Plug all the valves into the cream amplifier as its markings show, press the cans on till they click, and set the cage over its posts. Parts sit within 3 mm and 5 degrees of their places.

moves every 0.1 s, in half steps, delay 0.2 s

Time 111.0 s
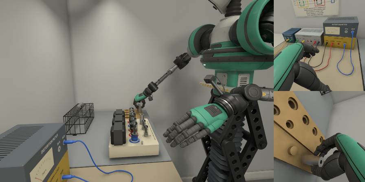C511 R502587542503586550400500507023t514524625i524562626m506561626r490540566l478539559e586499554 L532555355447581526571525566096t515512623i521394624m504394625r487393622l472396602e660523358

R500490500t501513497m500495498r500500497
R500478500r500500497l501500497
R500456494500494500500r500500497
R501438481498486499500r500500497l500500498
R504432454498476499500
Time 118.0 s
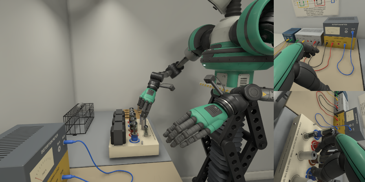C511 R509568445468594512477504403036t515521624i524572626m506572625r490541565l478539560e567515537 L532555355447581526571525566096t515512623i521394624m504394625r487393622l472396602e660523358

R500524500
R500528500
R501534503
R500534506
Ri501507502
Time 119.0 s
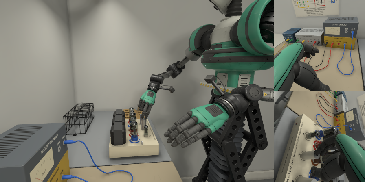C511 R509571445468594508477501403033t515521624i522566623m506572625r490540566l478539560e569515537 L532555355447581526571525566096t515512623i521394624m504394625r487393622l472396602e660523358

R503540510i504514503
R503540510i504515503
Ri505517504
Ri505517504
Ri505519503
R501540509t500498500i506522502m500503500
R501530507t500492500i506530501m500508500
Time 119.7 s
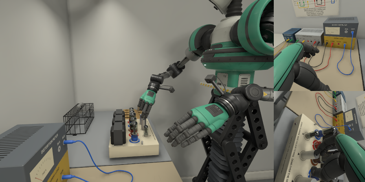C511 R509571445467594508477500403033t515521624i522567625m506572625r490540566l478539560e569515537 L533555355447581526571525566096t515512623i521394624m504394625r487393622l472396602e660523358

R501514509509502495500t500492500i507532500m500508500
R500488517508508497500i507533499
R497464524507516499500i506532498
R493452549508528501500i500505499
R493460575506534502500i496484501
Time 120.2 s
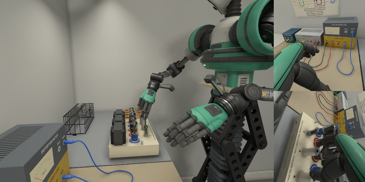C511 R509568449469594512472503404062t515513624i529600624m506580625r490540566l478539560e570514539 L532555355447581526571525566096t515512623i521394624m504394625r487393622l472396602e660523358

R494476595505538504500i495481501
R491484598505538504500i497487500
R489490597506540502500
R488494594506540502500
R490498595506538502500
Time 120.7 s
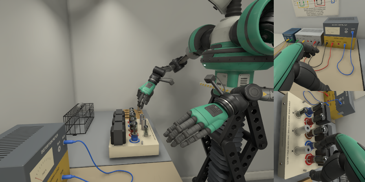C511 R508561471473593525443505418053t515513624i524581625m506581625r490540566l478539560e577503550 L532555355447581526571525566096t515512623i521394624m504394625r487393622l472396602e660523358

R491500596505538504500
R491502596505538504500
R491504598506540502500
R489506597506540502500
R489508597506538502500
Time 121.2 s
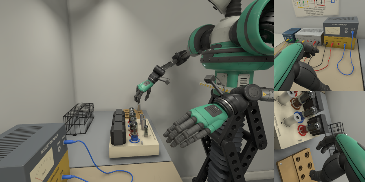C511 R506561496481591536418506442053t515513624i524581625m506581625r490540566l478539560e584490557 L532555355447581526571525566096t515512623i521394624m504394625r487393622l472396602e660523358

R490510595505538504500
R489510597505538504500
R491512596506538502500
R489514597506538502500
R490518595506540502500
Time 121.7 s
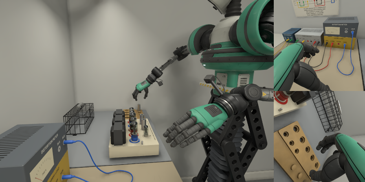C511 R503563521492589544404505473053t515513624i524581625m506581625r490540566l478539560e586481559 L532555355447581526571525566096t515512623i521394624m504394625r487393622l472396602e660523358

R490520595505540504500
R490524593505538504500
R489530591506538502500
R490540582506538502500
R492546568505534504500
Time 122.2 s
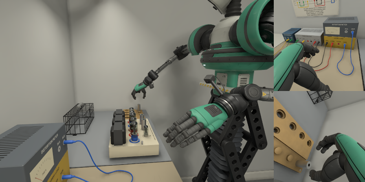C511 R502568545505587548400502507053t515513624i524581625m506581625r490540566l478539560e586482559 L532555355447581526571525566096t515512623i521394624m504394625r487393622l472396602e660523358

R496542542503522503500
R498532516502510501500
R499516502
hold
hold
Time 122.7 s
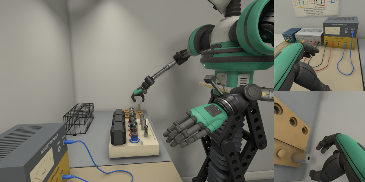C511 R501577555512587548403500524053t515513624i524581625m506581625r490540566l478539560e585492557 L532555355447581526571525566096t515512623i521394624m504394625r487393622l472396602e660523358

hold
hold
R498514499t500504500i500495500m500495500e495508496
R498526499e494516493
R498536499t500504500i500495500m500495500
R500536500t500504500i500495500m500495500
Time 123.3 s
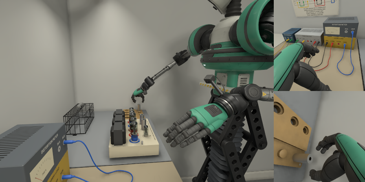C511 R501580555512587549403500524046t515516624i524577625m506577625r490540566l478539560e585493556 L532555355447581526571525566096t515512623i521394624m504394625r487393622l472396602e660523358

R500532500t500504500i500495500m500496500
R501524498t500504500i500496500m500496500
R500514500t500504500i500496500m500496500
Rt500504500i500496500m500496500
Rt500504500i500496500m500496500
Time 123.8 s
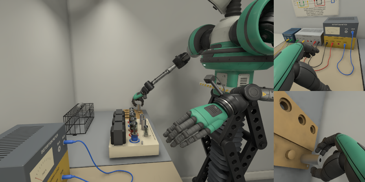C511 R500587554512587549403500524034t515521624i524570625m506570625r490540566l478539560e584498554 L532555355447581526571525566096t515512623i521394624m504394625r487393622l472396602e660523358

Rt500504500i500496500m500496500
Rt500505500i500496500m500496500
Rt500505500i500496500m500496500
Rt500500499i500501500m500496500
Rt500499500i500501500m500495500
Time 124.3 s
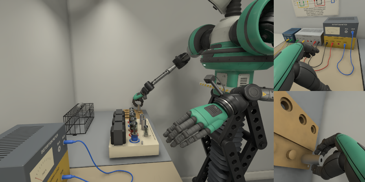C511 R500587555512587549403500524023t515527625i524565625m506564625r490540566l478539560e584498554 L532555355447581526571525566096t515512623i521394624m504394625r487393622l472396602e660523358

Rt501507498i499497499m500499499
R500498500t501514497i499493498m500498498r500500497l501500497
R500490500t501512498i499495499
R501478498i499494499m500496498r500500497
R502458490500496500500t500511497m500495498r500500497l501500497
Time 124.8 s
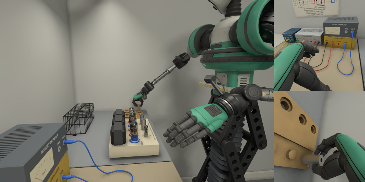C511 R500586555512587549403500524021t515529624i524565625m506563625r490540563l479539557e584498554 L532555355447581526571525566096t515512623i521394624m504394625r487393622l472396602e660523358

R503440476500488500500i499493498
R505434446500476500500r500500497l500500498
R508440417498468499500t501512497i499493498m500494498r500501497l500500498
R510450396496464498500t501514497i499492498l500501498
R509456392496464498500t502515496m500493498r500501498l500501498
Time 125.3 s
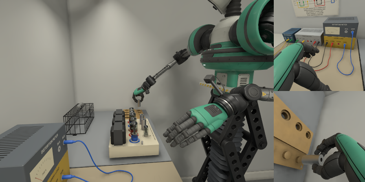C511 R501573545505587550400500510020t515529624i523564625m506563625r490540559l479539554e586488558 L532555355447581526571525566096t515512623i521394624m504394625r487393622l472396602e660523358

R510464390498462499500
R510466390498462499500m500493497r499501499l500501499
R511470388498462499500
R511470388496462498500
R512474386496462498500i499491497r500501499l500501499
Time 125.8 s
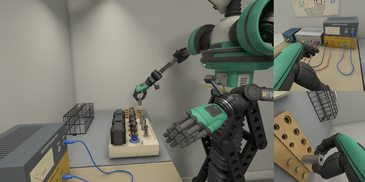C511 R503565520491587548402501480020t515529624i524564626m506563625r490541557l478541552e585487558 L532555355447581526571525566096t515512623i521394624m504394625r487393622l472396602e660523358

R509474387498464499500
R509476387498464499500
R509476387498462499500e474548472
R512480386496462498500e472546469
R511480388496462498500
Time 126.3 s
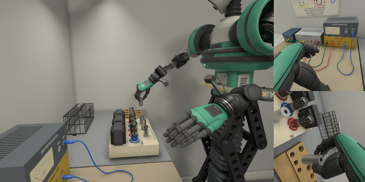C511 R505558488476588541415502447019t515529624i524564625m506563625r490542556l478542551e581500553 L532555355447581526571525566096t515512623i521394624m504394625r487393622l472396602e660523358

R511482388496462498500
R510484385497462501500
R510486385497462501500
R509488387498462499500
R511492388496464498500
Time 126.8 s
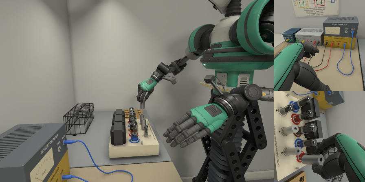C511 R507554461466589531435502424019t515529624i524564625m506563625r490542556l478542551e574510544 L532555355447581526571525566096t515512623i521394624m504394625r487393622l472396602e660522358

R512494386496464498500
R512500386496462498500
R509510392498462499500
R507528414498470499500
R506540442498478499500
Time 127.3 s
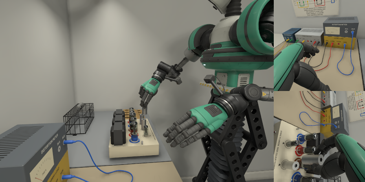C511 R509553432460590517463501407019t515529624i524564625m506563625r490542556l478542551e563520527 L532555355447581526571525566096t515512623i521394624m504394625r487393622l472396602e660523358

R503536471497488501500
R501524492497494501500
hold
hold
R500500500
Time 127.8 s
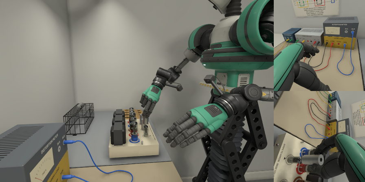C511 R509561421458590511476501403019t515529624i524564625m506563625r490542556l478542551e560524519 L532555355447581526571525566096t515512623i521394624m504394625r487393622l472396602e660523358

hold
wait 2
R499500502499500497500
R499504502500500496500
R497506503500500494500
R499506502500500494500
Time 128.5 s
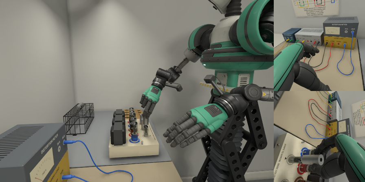C511 R509562422459591510476500403019t515529624i524564625m506563625r490542556l478542551e560523519 L532555355447581526571525566096t515512623i521394624m504394625r487393622l472396602e660522358

R499510502
R500516500
R500524500
R500528500
R502534501
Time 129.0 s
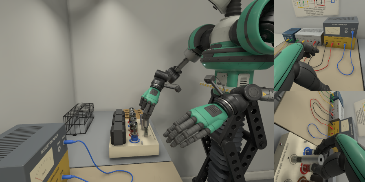C511 R509565422462592511476501403019t515529624i524564625m506563625r490542556l478542551e560524519 L532555355447581526571525566096t515512623i521394624m504394625r487393622l472396602e660522358

R500536500
R500534500
R500526500
R502516501
R500512500
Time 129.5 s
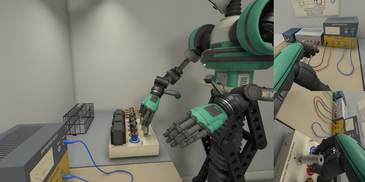C511 R509573422461592511476501403019t515529624i524564625m506563625r490542556l478542551e562526518 L532555355447581526571525566096t515512623i521394624m504394625r487393622l472396602e660523358

R500510500
R500510500
hold
hold
hold
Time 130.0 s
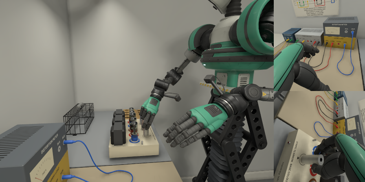C511 R509576422462592511476501403019t515529624i524564625m506563625r490542556l478542551e563526518 L532555355447581526571525566096t515512623i521394624m504394625r487393622l472396602e660522358

R500502500t501508498i499496499m500497499
R500506500t501500500i500499500m500499500
Rt500499500i500501500m500501500
Rt500499500i500502500m500502500
Rt500499500i500502500m500503500
Rt500498500i500503500m500503500
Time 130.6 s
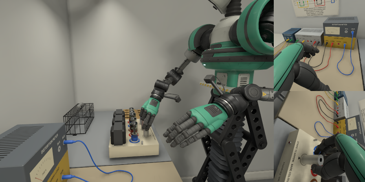C511 R509577422461592511476501403023t516527625i524565626m506564625r490542556l478542551e563526518 L532555355447581526571525566096t515512623i521394624m504394625r487393622l472396602e660523358

Rt500495500i500506500m500506500r500500503l500499503
R500496500m500506500r500499504
R501482503499500497500r500498507l501498505
R500468504498500495500t499499500l500499503
R501462509497500492500r500500504l500500503e485482516
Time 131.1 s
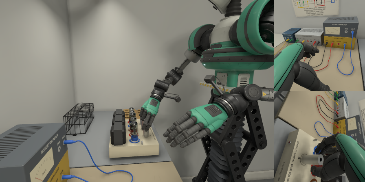C511 R509576422462592511476501403034t516522625i524572626m507571625r490541559l478541554e563526518 L532555355447581526571525566096t515512623i521394624m504394625r487393622l472396602e660523358

R502466516499500493500r500500502l500500502
R505478526499500493500r500500502
R507490531499500493500l501500501
R505502524r500500501l501500501
R503510510
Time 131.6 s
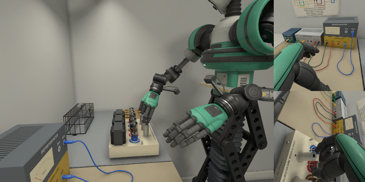C511 R510569426467594509476501403036t515521625i524572626m507572625r490540565l478540558e561523522 L532555355447581526571525566096t515512623i521394624m504394625r487393622l472396602e660523358

R502520501501500498500l500499501
R500528500
R499534502
R500542506i500502501
R499540508i501505502
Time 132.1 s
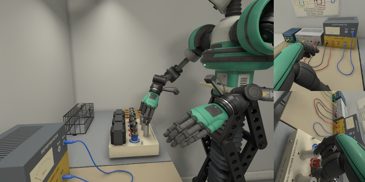C511 R511571427468594506477499403034t515521625i523568624m507572625r490540566l478539559e563522524 L532555355447581526571525566096t515512623i521394624m504394625r487393622l472396602e660523358

hold
Ri502508503
Ri503509503
Ri503510503
R499532513508504497500i504511503
R497522512507506494500i504512504
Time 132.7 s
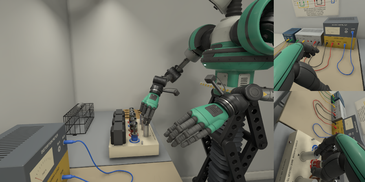C511 R511572426467594505477497403033t515521625i522567623m507572625r490540566l478539559e563523525 L533555355447581526571525566096t515512623i521394624m504394625r487393622l472396602e660523358

R496502509505510493500i505512504
R493478508504516491500i504512503
R480454511500522489500
R460432518496528490500i499500499
R447428530494530489500i497493498
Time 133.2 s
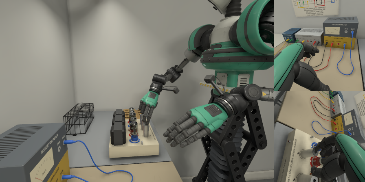C511 R509567429474596508466498406040t515521625i527580628m507572625r490540566l478539559e563522525 L532555355447581526571525566096t515512623i521394624m504394625r487393622l472396602e660523358

R437434537492530488500i498493498
R441448534493524491500i499496499
R456464523496516494500
R476480512497510497500
R490490504i500499500
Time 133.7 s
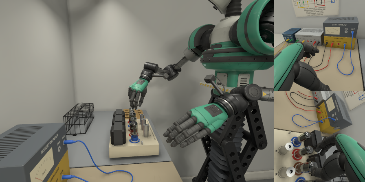C511 R498553436483598507447497415036t515521625i524573625m507572625r490540566l478539559e559519526 L532555355447581526571525566096t515512623i521394624m504394625r487393622l472396602e660523358

hold
hold
hold
hold
hold
R500502500
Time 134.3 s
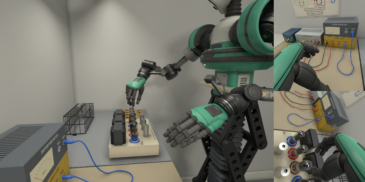C511 R496551437484599506444496417036t515521625i524572625m507572625r490540566l478539559e558518526 L532555355447581526571525566096t515512623i521394624m504394625r487393622l472396602e660523358

hold
R502502501
hold
hold
hold
Rt500499500i500502500
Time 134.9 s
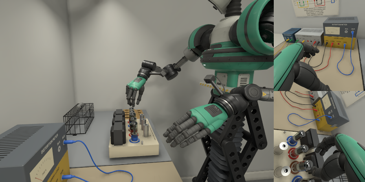C511 R496552437484599506444496417036t515521625i524572625m507572625r490540566l478539559e558518526 L532555355447581526571525566096t515512623i521394624m504394625r487393622l472396602e660523358

Rt500492501i499510502m500506501r500499505l501500501
Rt500480501i498519502m499517502r499501525l501498515
Rt500472499i498527499m498527501r497527550l499510538
Rt501475497i498523497m498526499r498561547l494542546
Rm498517498r499559526l493562526
Rr500533504l494551502
Rr500515498l499523494
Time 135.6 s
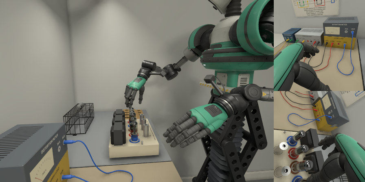C511 R496552437484599506444496417096t515491624i522604625m505602626r487582623l475565608e558518526 L532555355447581526571525566096t515512623i521394624m504394625r487393622l472396602e660523358

Rl500509496
B500500501
B500497508
B499491521
R500500500 B498484536
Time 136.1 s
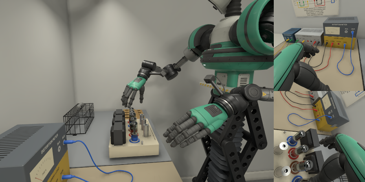C511 R496552437484599506445496417096t516487623i521604625m504606625r488607622l472603603e558518526 L532555354447581526571525566096t515512623i521394624m504394625r487393622l472396602e661523359

B497478550
B497472562
B496468571
B496466576
B497467578
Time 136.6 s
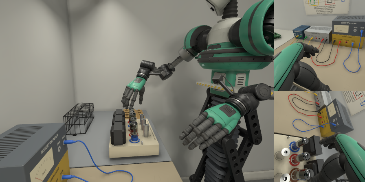C511 R497552428483599504458496409096t516487623i521604625m504606625r488607622l472603603e542518527 L546555353444581518560525576096t515512623i521394624m504394625r487393622l472396602e673523381

B498467576
B497469571
B497473562
B497478551
B498484537
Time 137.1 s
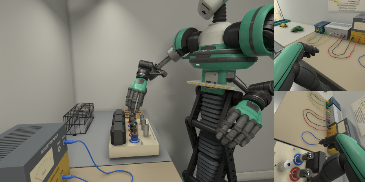C511 R500552416483599499483496401096t516487623i521604625m504606625r488607622l472603603e519518522 L567555356441581502538525589096t515512623i521394624m504394625r487393622l472396602e683523415

B498491522
hold
hold
hold
hold
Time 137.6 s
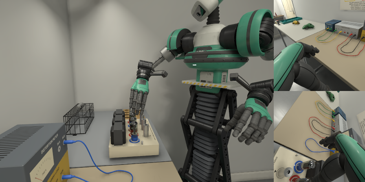C511 R502552412483599497493496400096t516487623i521604625m504606625r488607622l472603603e513518520 L575555359441581497529525592096t515512623i521394624m504394625r487393622l472396602e684523425

hold
hold
hold
hold
hold
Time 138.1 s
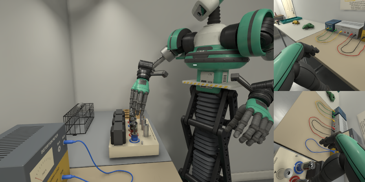C511 R503552412483599498493496400096t516487623i521604625m504606625r488607622l472603603e513518520 L575555359441581497530525592096t515512623i521394624m504394625r487393622l472396602e684523425

hold
hold
hold
hold
hold
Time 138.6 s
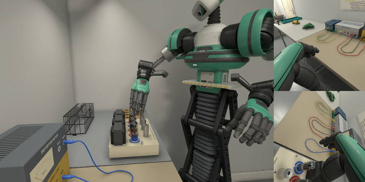C511 R503552412483599498493496400096t516487623i521604625m504606625r488607622l472603603e513518520 L575555358441581497530525592096t515512623i521394624m504394625r487393622l472396602e684523425

hold
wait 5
R493488506500504500500t499508502i500497501m500497500r500497500l500497501
R481476514499508497500t499514502i500492501m500492500r500492500l500493504
R456468534499514497500t500516501i500489500m500488500r500488500l500490505
R431470552500518496500t500512500m500488500r500488500l500489504
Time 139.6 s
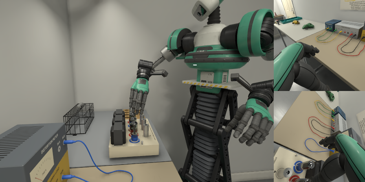C511 R501550413484599498490496401091t515495624i521600626m504603625r488603622l473598605e513517521 L575555358441581497530525592096t515512623i521394624m504394625r487393622l472396602e684523425

R415476565498522495500t500510499i500495498m500488500r500488500l500490502
R409484569498524495500t500511500i500493499m500488500r500488500l500489501
R406490572498524495500t500513500i500488500m500488500r500488500l500488500
R406492572498524495500t500510500i500487500m500488500r500488500l500495500
R406496572498524495500t500502500i500489500m500495500r500495500l500496500
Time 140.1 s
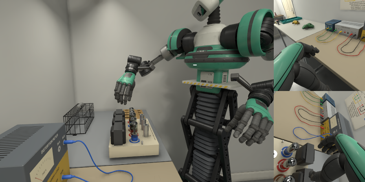C511 R481544429487599498472495404054t515515624i521585625m504582625r488582622l472580609e512510534 L575555359441581497530525592096t515512623i521394624m504394625r487393622l472396602e684523425

R407498570500524496500t500502500i500495500m500495500r500495500
R407502570500524496500t500499500i500501500m500499500
R406504572498526495500t500505499i500499500m500498500
R408506573498526495500t500501500i500498500m500498500
R408508573498524495500t500503500
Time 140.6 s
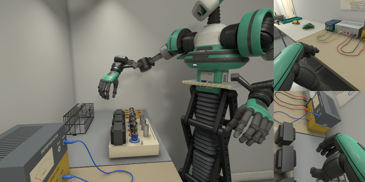C511 R461544445491600499454495411041t515519624i521576625m504575625r488574622l472576609e512504542 L575555358441581497530525592096t515512623i521394624m504394625r487393622l472396602e684523425

R409508571500524496500t501509498i500495499m500497499
R409510571500524496500t500499500i500499500m501500500
R407510570500524496500m500501500
R407514570498524495500
R409518571498526495500
